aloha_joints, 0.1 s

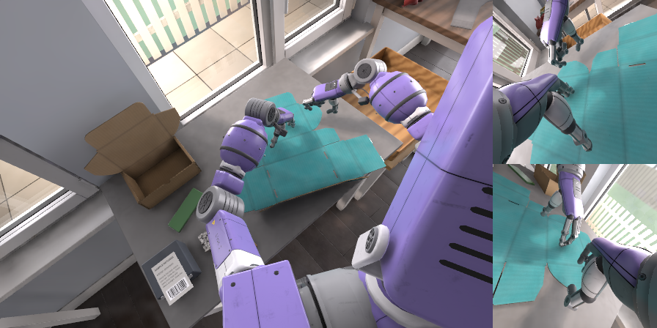R joints 83 24 -39 56 78 -69 -54, 647 -135 36, 3 9 -100, 44 89 9, 32, tips 16 15 108, 16 79 109, 6 44 75, -10 41 66. L joints 83 16 -52 72 55 -70 -13, 602 16 27, -7 10 -99, -60 79 12, 96, tips 15 12 123, 21 -106 124, 4 -106 125, -13 -107 122. Torso joints 388. Base. Camera 129 151 795, 46 2 -89, -23 -96 -14
[1.457, 0.278, -0.914, 1.249, 0.961, -1.230, -0.229, 1.00, 0.015, 0.012, 0.123, 0.021, -0.106, 0.124, 0.004, -0.106, 0.125, -0.013, -0.107, 0.122, 1.456, 0.421, -0.685, 0.970, 1.364, -1.198, -0.950, 0.33, 0.016, 0.015, 0.108, 0.016, 0.079, 0.109, 0.006, 0.044, 0.075, -0.010, 0.041, 0.066, 0.388, 0.000, 0.000, 0.000]

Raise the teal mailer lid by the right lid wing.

[1.442, 0.282, -0.915, 1.241, 0.958, -1.213, -0.241, 1.00, 0.015, 0.012, 0.123, 0.021, -0.106, 0.124, 0.004, -0.106, 0.125, -0.013, -0.107, 0.122, 1.485, 0.357, -0.683, 0.806, 1.371, -1.167, -1.075, 0.33, 0.016, 0.015, 0.108, 0.015, 0.079, 0.109, 0.006, 0.044, 0.074, -0.010, 0.041, 0.066, 0.388, 0.000, 0.000, 0.000]
